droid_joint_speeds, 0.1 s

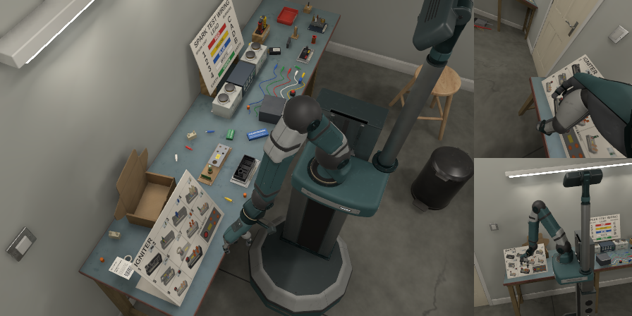R joints 32 23 146 -24 14, 398 -184 240, 6 14 -99, 72 -69 -5, 40, tips 15 9 124, 15 84 125, 6 44 74. Torso joints 791. Base. Camera 917 73 1614, -51 -25 -82, -44 90 0

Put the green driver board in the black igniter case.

[0.55, 0.28, 0.02, -0.32, -0.23, 0.59, 0.000, 0.000, 0.000, 0.000, 0.000, 0.000, 0.000, 0.000, 0.000, 0.000, 0.000, 0.000, 0.00]
